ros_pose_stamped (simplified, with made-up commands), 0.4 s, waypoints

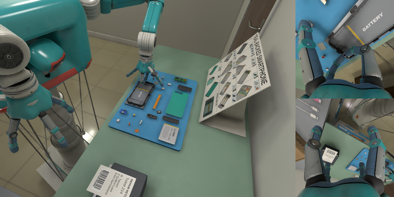R 356 -150 223, 0 0 -100, 0 100 0, 126, tips 0 -73 123, 72 0 123, 0 72 123, -72 0 123. L 308 339 36, 1 1 -100, 28 -96 0, 6, tips 0 10 110, 90 0 114, 0 -10 111, -92 0 112. Camera 692 -221 592, -38 60 -70, 81 59 6
right_pose: {position: {x: 0.3557, y: -0.1499, z: 0.2231}, orientation: {x: -0.001, y: -1.000, z: 0.000, w: 0.001}}
right_gripper: {position: 0.1261}
right_thumb: {thumb_x: 0.0000, thumb_y: -0.0726, thumb_z: 0.1232}
right_index: {index_x: 0.0724, index_y: 0.0000, index_z: 0.1233}
right_middle: {middle_x: 0.0000, middle_y: 0.0724, middle_z: 0.1233}
right_ring: {ring_x: -0.0724, ring_y: 0.0000, ring_z: 0.1233}
left_pose: {position: {x: 0.3083, y: 0.3390, z: 0.0364}, orientation: {x: -0.990, y: -0.140, z: -0.004, w: 0.003}}
left_gripper: {position: 0.0065}
left_thumb: {thumb_x: 0.0000, thumb_y: 0.0100, thumb_z: 0.1105}
left_index: {index_x: 0.0897, index_y: 0.0000, index_z: 0.1137}
left_middle: {middle_x: 0.0000, middle_y: -0.0099, middle_z: 0.1105}
left_ring: {ring_x: -0.0921, ring_y: 0.0000, ring_z: 0.1122}

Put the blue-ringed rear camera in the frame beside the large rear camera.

right_pose: {position: {x: 0.3555, y: -0.1499, z: 0.2233}, orientation: {x: -0.001, y: -1.000, z: 0.000, w: 0.001}}
left_pose: {position: {x: 0.3088, y: 0.3386, z: 0.0332}, orientation: {x: -0.990, y: -0.140, z: -0.005, w: 0.002}}
left_gripper: {position: 0.0041}
left_thumb: {thumb_x: 0.0000, thumb_y: 0.0093, thumb_z: 0.1101}
left_index: {index_x: 0.0896, index_y: 0.0000, index_z: 0.1138}
left_middle: {middle_x: 0.0000, middle_y: -0.0083, middle_z: 0.1092}
left_ring: {ring_x: -0.0924, ring_y: 0.0000, ring_z: 0.1121}
